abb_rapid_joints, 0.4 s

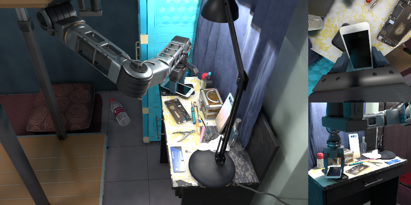R joints 50 79 -103 111 74 -82 -80, 789 17 29, 0 0 -100, -60 -80 0, 70. Torso joints 241. Camera 603 -993 864, 5 73 -68, 100 -7 1
MoveAbsJ [50.5,78.7,-102.6,110.8,74.4,-82.1,-80.4], vmax, fine, tool0;
g_MoveTo 70.5;
Set_torso [241.0];

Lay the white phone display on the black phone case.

MoveAbsJ [50.5,78.2,-103.1,110.4,73.7,-81.8,-80.6], vmax, fine, tool0;
g_MoveTo 66.8;
